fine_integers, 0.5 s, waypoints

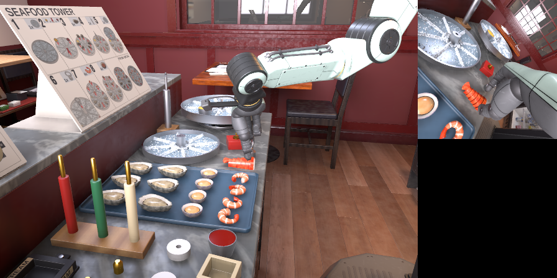R 547 198 53, -16 -6 -98, 22 -97 2, 25, tips 19 26 148, 19 87 150, 8 52 90, -13 48 80. Base. Camera 447 1031 404, 22 -91 -36, -97 -24 0
54668,19765,5288,30682,3422,-2632,2463,1944,2586,14842,1938,8690,14978,805,5228,8956,-1336,4838,7976,0,0,0

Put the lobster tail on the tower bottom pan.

54679,19812,1762,30764,3446,-2663,2497,1935,2602,14841,1909,8702,14972,798,5231,8950,-1336,4839,8049,0,0,0
